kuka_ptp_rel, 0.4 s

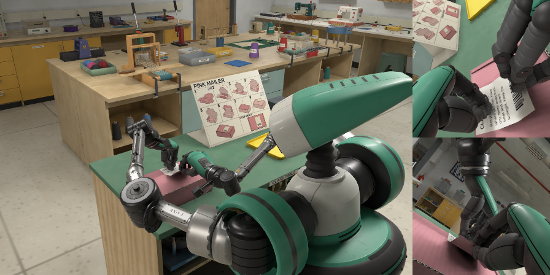R joints 109 21 -114 116 2 -92 112, 568 19 108, 77 0 -64, 64 1 77, 0, tips 15 41 124, 21 53 125, 4 53 125, -12 48 120, -28 50 110. L joints 93 21 -70 57 102 -70 -48, 645 25 85, 5 -5 -100, -19 98 -6, 0, tips 14 -47 122, 22 -49 125, 5 -50 125, -12 -51 122, -27 -53 109. Torso joints 194. Base. Camera -304 639 734, 70 -58 -43, -64 -77 0

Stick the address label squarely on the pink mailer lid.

R: PTP_REL {A1 -0.06, A2 0.01, A3 0.00, A4 -0.22, A5 -0.02, A6 0.22, A7 0.00}
R: GRIP(6.6)
R: SET_thumb({thumb_x -0.7, thumb_y -7.4, thumb_z 0.2})
R: SET_index({index_x 0.4, index_y 5.2, index_z 0.2})
R: SET_middle({middle_x -0.1, middle_y 4.9, middle_z 0.2})
R: SET_ring({ring_x 0.0, ring_y 7.7, ring_z -0.1})
R: SET_little({little_x 0.2, little_y 6.0, little_z 0.0})
L: PTP_REL {A1 0.01, A2 -0.18, A3 -0.01, A4 -0.33, A5 0.02, A6 -0.04, A7 -0.15}
L: SET_thumb({thumb_x -2.0, thumb_y 11.0, thumb_z 7.1})
L: SET_index({index_x 0.8, index_y -7.1, index_z 4.3})
L: SET_middle({middle_x -0.8, middle_y -4.1, middle_z 2.6})
